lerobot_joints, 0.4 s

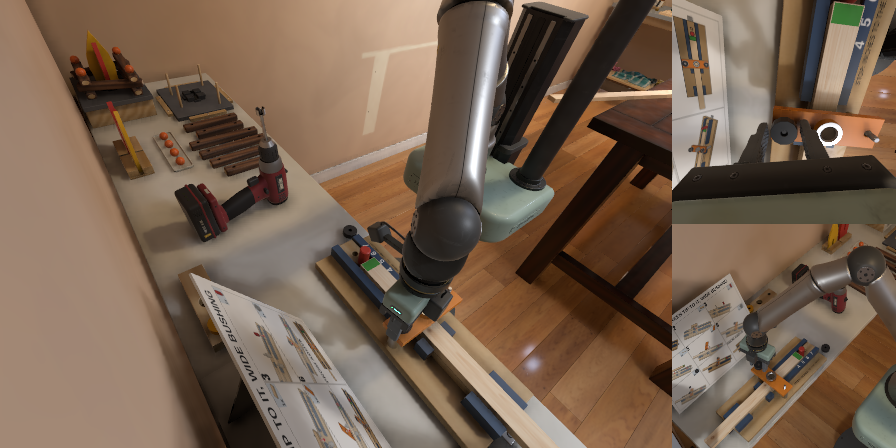R joints -9 36 27 103 -21 46 -54, 487 255 95, 0 0 -100, -98 -18 0, 41. Torso joints 541. Base. Camera 767 381 588, -46 -52 -71, -80 60 8
{"j1.pos": -9.0, "j2.pos": 35.6, "j3.pos": 27.1, "j4.pos": 103.2, "j5.pos": -21.3, "j6.pos": 46.3, "j7.pos": -53.9, "grip.pos": 37, "t1.pos": 541.3, "forward.pos": 0.0, "left.pos": 0.0, "turn_left.pos": 0.0}

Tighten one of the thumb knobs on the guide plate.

{"j1.pos": -0.6, "j2.pos": 39.1, "j3.pos": 39.0, "j4.pos": 103.1, "j5.pos": -31.4, "j6.pos": 49.3, "j7.pos": -96.7, "grip.pos": 37, "t1.pos": 541.3, "forward.pos": 0.0, "left.pos": 0.2, "turn_left.pos": 0.0}
